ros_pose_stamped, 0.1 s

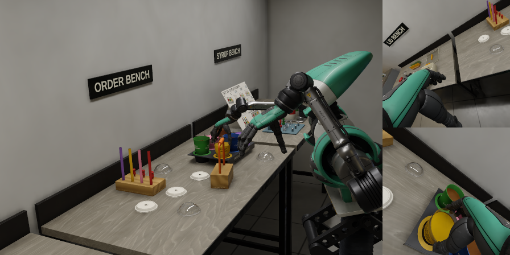R 521 -499 124, 2 1 -100, 90 -43 1, 81, tips 15 0 125, 21 98 127, 4 94 125, -13 93 121, -28 94 107. L 342 385 367, 0 0 -100, -100 0 0, 96, tips 15 12 123, 21 -106 124, 4 -106 125, -13 -107 122, -28 -104 102. Base. Camera 378 1559 751, 14 -96 -26, -99 -13 -5
right_pose: {position: {x: 0.5215, y: -0.4995, z: 0.1244}, orientation: {x: 0.845, y: 0.535, z: 0.013, w: 0.000}}
right_gripper: {position: 0.0807}
right_thumb: {thumb_x: 0.0152, thumb_y: 0.0000, thumb_z: 0.1245}
right_index: {index_x: 0.0213, index_y: 0.0979, index_z: 0.1265}
right_middle: {middle_x: 0.0043, middle_y: 0.0936, middle_z: 0.1253}
right_ring: {ring_x: -0.0129, ring_y: 0.0927, ring_z: 0.1214}
right_little: {little_x: -0.0282, little_y: 0.0944, little_z: 0.1073}
left_pose: {position: {x: 0.3415, y: 0.3851, z: 0.3669}, orientation: {x: 0.707, y: -0.707, z: 0.000, w: 0.000}}
left_gripper: {position: 0.0960}
left_thumb: {thumb_x: 0.0151, thumb_y: 0.0120, thumb_z: 0.1231}
left_index: {index_x: 0.0211, index_y: -0.1057, index_z: 0.1242}
left_middle: {middle_x: 0.0040, middle_y: -0.1062, middle_z: 0.1253}
left_ring: {ring_x: -0.0126, ring_y: -0.1069, ring_z: 0.1215}
left_little: {little_x: -0.0281, little_y: -0.1044, little_z: 0.1022}
base: {forward: 0.0000, left: 0.0000, turn_left: 0.000}

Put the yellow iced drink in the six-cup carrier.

right_pose: {position: {x: 0.5219, y: -0.4985, z: 0.1210}, orientation: {x: 0.845, y: 0.535, z: 0.013, w: 0.001}}
right_gripper: {position: 0.0657}
right_thumb: {thumb_x: 0.0161, thumb_y: 0.0296, thumb_z: 0.1240}
right_index: {index_x: 0.0202, index_y: 0.0854, index_z: 0.1285}
right_middle: {middle_x: 0.0051, middle_y: 0.0825, middle_z: 0.1243}
right_ring: {ring_x: -0.0129, ring_y: 0.0924, ring_z: 0.1214}
right_little: {little_x: -0.0281, little_y: 0.0946, little_z: 0.1075}
left_pose: {position: {x: 0.3412, y: 0.3856, z: 0.3668}, orientation: {x: 0.707, y: -0.707, z: 0.000, w: 0.001}}
base: {forward: -0.0001, left: 0.0001, turn_left: 0.000}
